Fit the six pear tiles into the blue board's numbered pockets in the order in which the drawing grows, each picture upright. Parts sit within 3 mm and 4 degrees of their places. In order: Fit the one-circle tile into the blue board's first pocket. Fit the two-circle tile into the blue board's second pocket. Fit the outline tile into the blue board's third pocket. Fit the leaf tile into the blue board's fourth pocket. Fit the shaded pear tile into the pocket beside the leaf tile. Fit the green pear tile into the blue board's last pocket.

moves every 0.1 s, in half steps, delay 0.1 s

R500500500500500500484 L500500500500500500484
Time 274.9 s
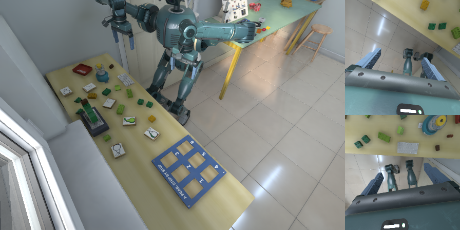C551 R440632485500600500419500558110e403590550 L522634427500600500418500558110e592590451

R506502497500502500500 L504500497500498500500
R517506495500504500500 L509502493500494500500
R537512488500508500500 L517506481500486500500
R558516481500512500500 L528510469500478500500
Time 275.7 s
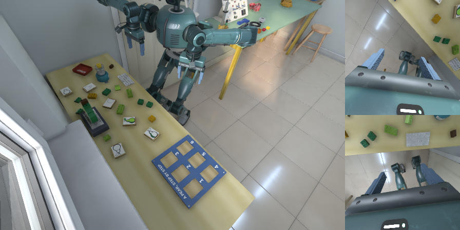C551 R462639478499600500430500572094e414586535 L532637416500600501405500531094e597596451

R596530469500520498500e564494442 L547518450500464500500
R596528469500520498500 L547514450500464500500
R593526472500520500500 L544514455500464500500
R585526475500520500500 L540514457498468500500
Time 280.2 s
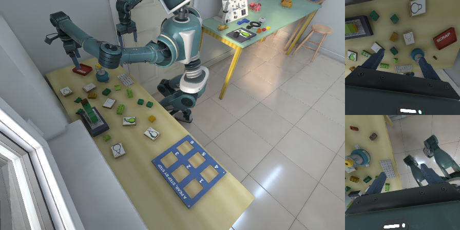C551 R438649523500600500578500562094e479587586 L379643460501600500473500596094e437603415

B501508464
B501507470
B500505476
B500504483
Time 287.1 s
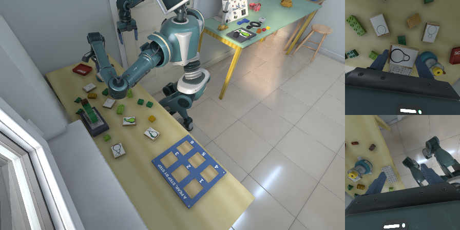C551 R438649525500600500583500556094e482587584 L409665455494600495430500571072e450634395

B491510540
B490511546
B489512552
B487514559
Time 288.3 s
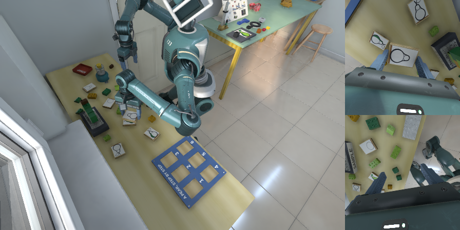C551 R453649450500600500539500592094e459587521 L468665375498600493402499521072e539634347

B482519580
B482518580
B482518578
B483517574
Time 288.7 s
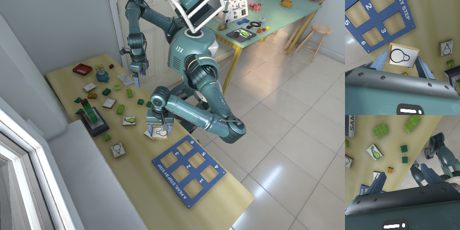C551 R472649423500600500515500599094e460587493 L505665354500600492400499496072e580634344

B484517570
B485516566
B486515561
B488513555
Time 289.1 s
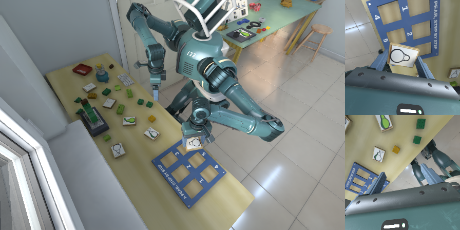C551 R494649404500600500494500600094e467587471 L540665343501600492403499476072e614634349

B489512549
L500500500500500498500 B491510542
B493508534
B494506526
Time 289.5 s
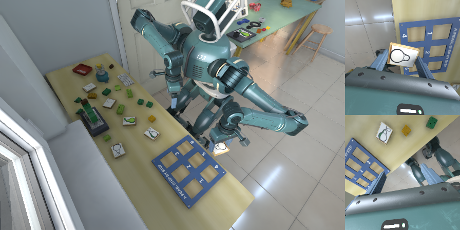C551 R510649394500600500480500598094e473587458 L565665341503600493407500462072e636634355

B496504518
B498503509
hold
hold
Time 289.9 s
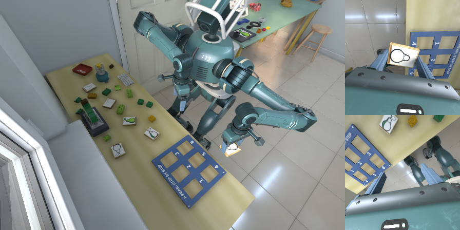C551 R516649391500600500476500597094e475587454 L573665341503600493409500458072e641633358

hold
hold
hold
R492502503
R483506507500502500500
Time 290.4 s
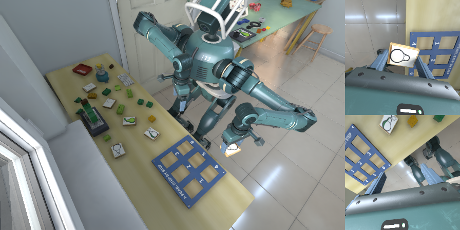C551 R516649391500600500476500597094e475587455 L573665340503600493409500458072e641633357

R464512514500506500500
R446516518500508500500
R429520525500510500500
R418526531500512500500
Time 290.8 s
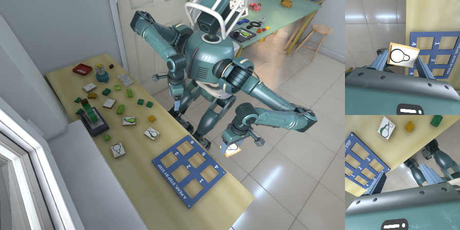C551 R508651394500600500479500598094e470588458 L573665340503600493409500458072e641633358

R410528534500514500500
R408528534500514500500e456510553
R406528535500514500500
R408528534500514500500
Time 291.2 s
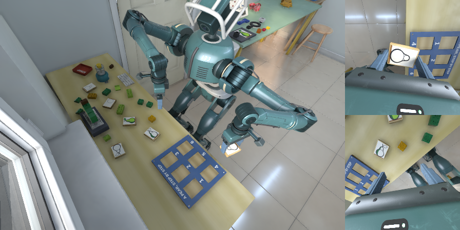C551 R487658402500600500491500600094e457591473 L573665340503600493409500458072e641633358

R406530535500514500500
R406528533500514502500
R406528535500514502500
R406528535500514500500e477520546
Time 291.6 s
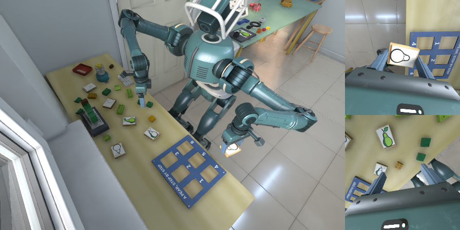C551 R466664410500600500501500600094e449597484 L573665340503600493409500458072e641633358

R406530533500514500500e482518541
R406528533500514500500
R406530535500514500500
R408530534500514500500
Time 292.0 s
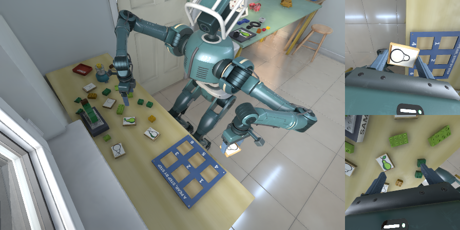C551 R448670417500600500511500599094e446600491 L573665340503600493409500458072e641634357

R408532532500514500500
R410536532500514502500
R417538529500512502500e492522511
R427538527500512500500e493522505
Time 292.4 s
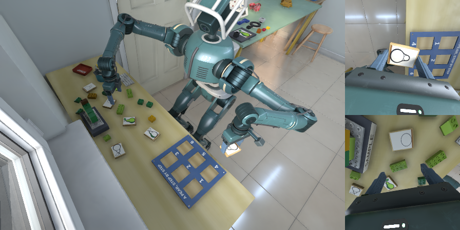C551 R426679426500600500522500598094e443608498 L573665340503600493409500458072e641633357

R444536521500508500500e494522503
R464534514500506502500
R483524505
R492514501
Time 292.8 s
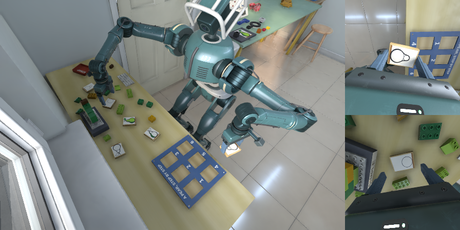C551 R416686430500600500528500596094e442612498 L573665341504600493409500458072e641634358

hold
R500502500
hold
hold
R500506502
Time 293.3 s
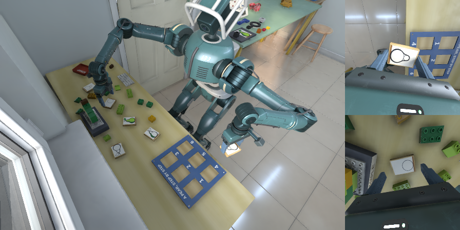C551 R415687430499600500528500596094e442613498 L573665340503600493409500458072e641633357

R502514502
R503528504
R502534502
R500530502
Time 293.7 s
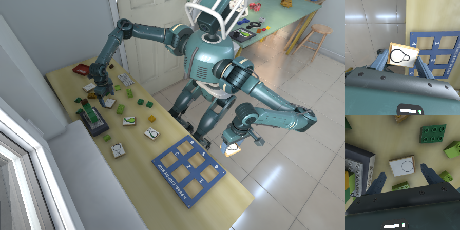C551 R415691431499600500528500596094e441614498 L573665340503600493409500458072e641633357

R500522500500502500469
R500514500
R500508500
hold
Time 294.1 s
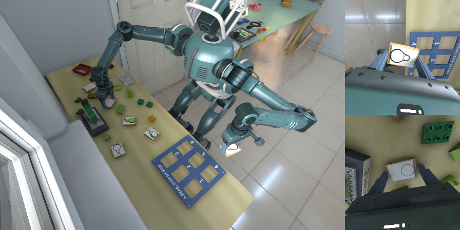C551 R415696431500600500529500596079e441617497 L573665340503600493409500458072e641633357

hold
R500502500
hold
R500500500
R500490500
R502476500
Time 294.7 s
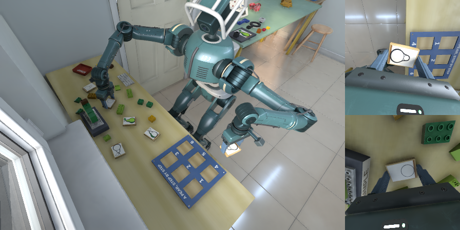C551 R415696431500600501529500596072e441616497 L573665340504600493409500458072e641633357

R518456499500504500500
R536442497500510500500
R563444490500518500500e507460509
R586456483500526500500e510458498
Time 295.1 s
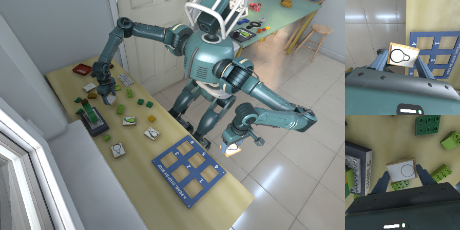C551 R420686430499600500534500594072e442612499 L573665341503600493409500458072e641633357

R594468469500532500500e511464482
R591478458502534498500e513472464
R585486445502536498500e516478445
R575492432500536500500e520482432
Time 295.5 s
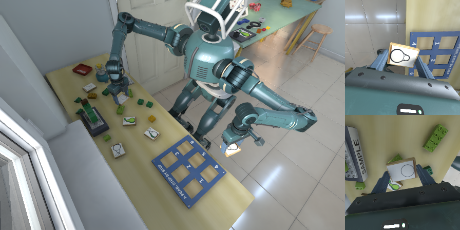C551 R443679420500600501558500581072e445603492 L573665341504600493409500458072e641633358

R563494420500536500500
R549494410500536498500
R535498412500532498500
R524498417498528500500
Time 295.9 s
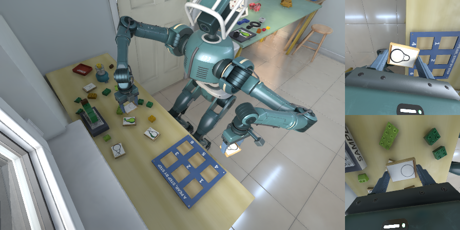C551 R453678402501600501577499563072e451603474 L573665340504600493409500458072e641633357

R514498435498520500500
R507498452500514500500
R502498475
R500498490
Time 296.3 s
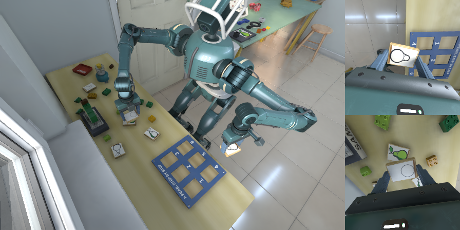C551 R456678391500600501584499554072e456605464 L573665340503600493409500458072e641633357

R500500498498500500500
hold
R498500500
R498498500
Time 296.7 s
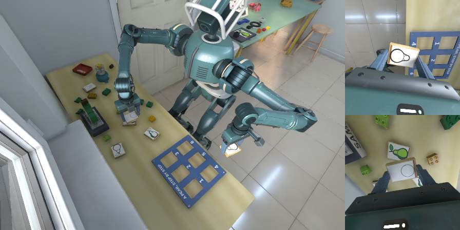C551 R455678390500600500584500554072e456605464 L573665340503600493409500458072e641634357

hold
hold
B501501503
B504506514
B508512529
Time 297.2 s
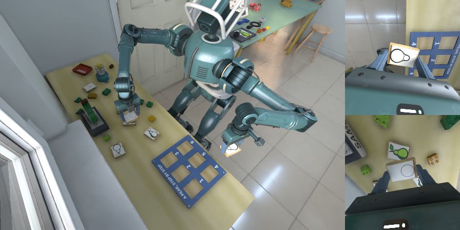C551 R455678390500600500584500554072e456605463 L573665340504600493409500458072e641634358

B512519544
B514524556
B516528565
B517529569
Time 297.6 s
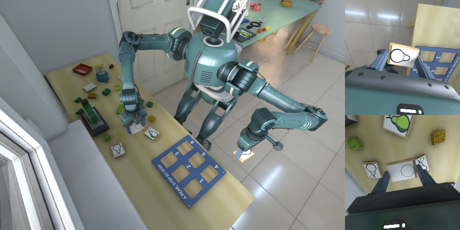C551 R470678365500600500575500566072e460605432 L593665333505600493417500445072e661634361

B518530570
B517528567
B515526561
B513522552
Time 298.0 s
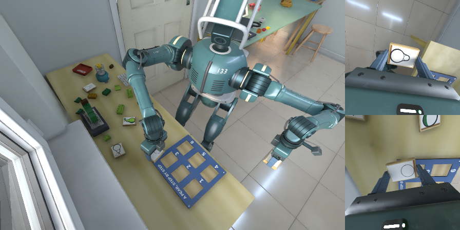C551 R493678336500600501562500579072e469605405 L620666328505600494428500430072e679634366

B510517540
B507510526
hold
hold
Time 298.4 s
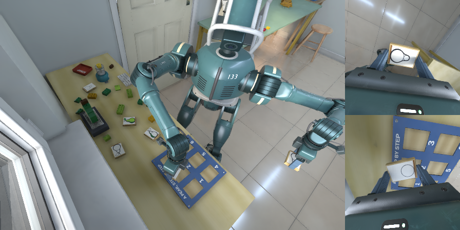C551 R512678319500600501551500586072e479605384 L640666327506600495438500422072e693634373

hold
hold
hold
hold
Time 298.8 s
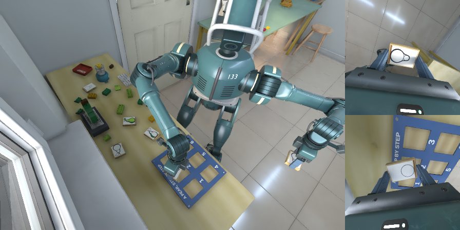C551 R511678319500600500551500586072e479605385 L639665327506600495438500422072e692633373

R506500497500502500500
R511502492500506500500
R524504486500512500500
R535504478500518500500
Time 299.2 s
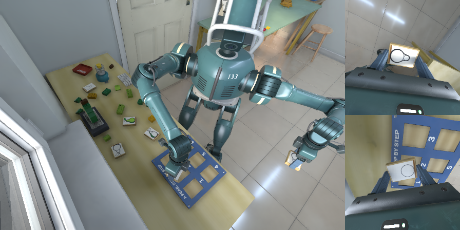C551 R513678318500600500554500584072e480606384 L639665327506600495438500422072e692633373

R548508470500524500500
R557512465500528500500
R559518465500530500500
R554524468500526500500
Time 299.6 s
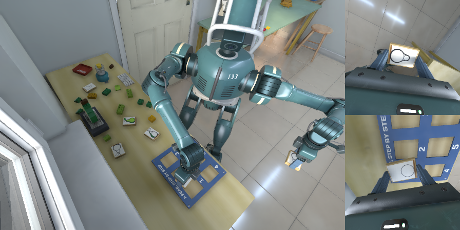C551 R526681310500600501571499571072e494611377 L639665327506600495438500422072e692633373

R539528474500520500500
R524528484498512500500
R511522492498506500500
R506512497
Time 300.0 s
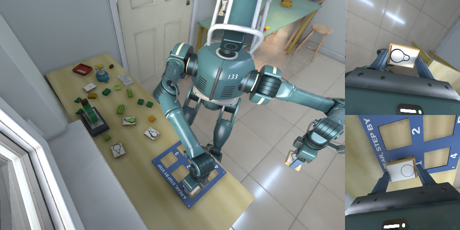C551 R532686306500600500578500563072e501616374 L639665327506600495438500422072e692633373

R502506498500502500500
hold
hold
hold
R500506500
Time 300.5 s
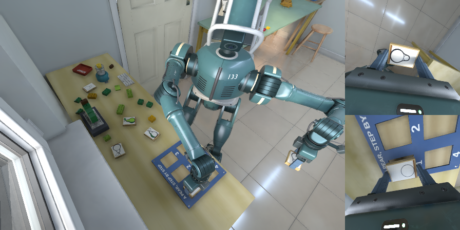C551 R532687306500600500578500562072e502617374 L639665327506600495438500422072e692633373

R500512500
R502520500
R502522500500502500500
R502520500
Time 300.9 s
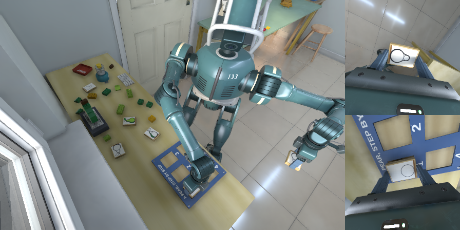C551 R532691306500600500579500562072e502619373 L639665327506600495438500422072e692634373

R500516500
R500512500
R500510498
R500508498
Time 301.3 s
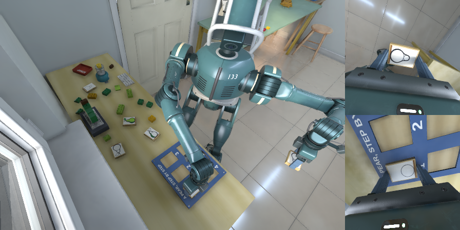C551 R532694306500600500579500562072e503620373 L639665327506600495438500422072e692634373

R498508500
hold
R498508500
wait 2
R498508500502500498520
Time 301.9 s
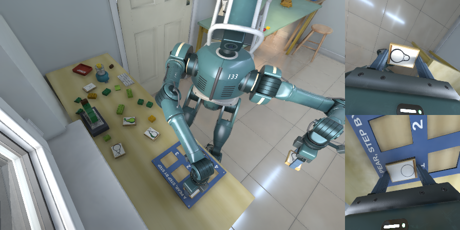C551 R532694306500600500579501562072e503621373 L639665327506600495438500422072e692633373

hold
R500504500
hold
hold
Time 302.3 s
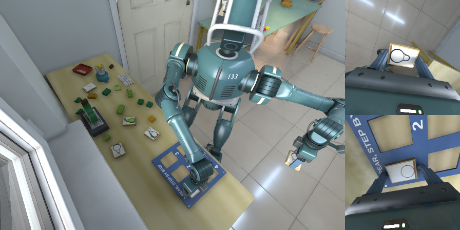C551 R532695306500600500579500562092e503621373 L639665327506600495438500422072e692634373

hold
R498498498
R498490498
R495474507
R487456524500504500500
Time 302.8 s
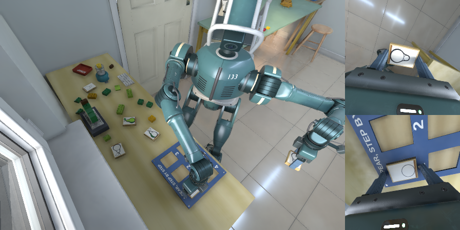C551 R532692306500600500579499562092e502619373 L639665327506600495438500422072e692634373

R472452543500508500500
R457458563500514500500e425428538
R447470577500516500484e418434547
R440480586500518500500e415444555
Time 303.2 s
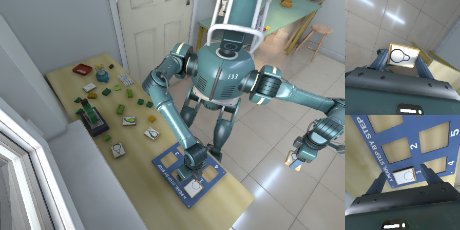C551 R523683319500600499584500554091e486605381 L639665327506600495438500422072e692634373

R437490589502520500500
R435494589502520500500
R433498589502520502500
R433500589502520502500
